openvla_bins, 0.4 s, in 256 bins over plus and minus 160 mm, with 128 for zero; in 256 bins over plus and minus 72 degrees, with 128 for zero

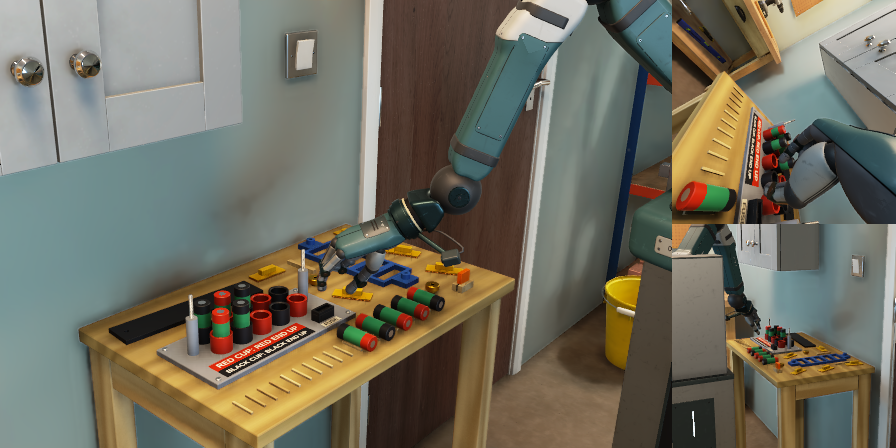R 3 96 1229, -38 73 57, -89 -13 -43, 19, tips 15 23 124, 15 71 126, 6 43 74. Base. Camera 628, 2 -93 -35

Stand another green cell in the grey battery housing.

159 153 126 166 99 116 52 128 128 128 128 128 128 128 128 128 128 128 128
